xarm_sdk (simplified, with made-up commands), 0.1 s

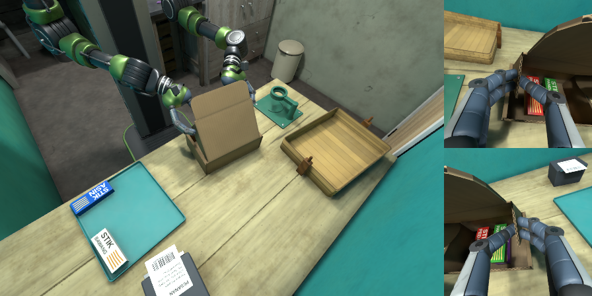R 553 -16 917, 87 1 -49, -5 -99 -11, 0, tips 0 -8 144, 12 6 146, -12 8 145. L 563 183 917, 86 -9 -50, -4 -99 11, 0, tips 0 7 144, 12 -8 144, -12 -9 145. Base. Camera 926 -194 1413, -45 35 -82, 56 82 5
right.set_servo_cartesian([553.4, -15.7, 916.9, -167.8, -59.6, -13.4])
right.set_gripper_position(0)
right.move_thumb(0.0, -7.8, 144.1)
right.move_index(11.5, 6.4, 145.9)
right.move_middle(-11.5, 7.9, 145.0)
left.set_servo_cartesian([563.0, 182.7, 916.8, 167.9, -59.4, 8.0])
left.set_gripper_position(0)
left.move_thumb(0.0, 6.5, 143.6)
left.move_index(11.5, -8.2, 144.3)
left.move_middle(-11.5, -9.0, 145.2)
base.move(0.0, 0.0, 0.0)

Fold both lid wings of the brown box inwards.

right.set_servo_cartesian([541.6, -20.5, 893.2, -174.0, -64.6, -1.4])
right.move_thumb(0.0, 5.1, 137.4)
right.move_index(11.5, -4.3, 141.5)
right.move_middle(-11.5, -2.1, 140.8)
left.set_servo_cartesian([551.3, 187.2, 892.0, 172.7, -64.3, -3.3])
left.move_thumb(0.0, -4.1, 138.4)
left.move_index(11.5, -0.4, 141.4)
left.move_middle(-11.5, 1.5, 140.8)
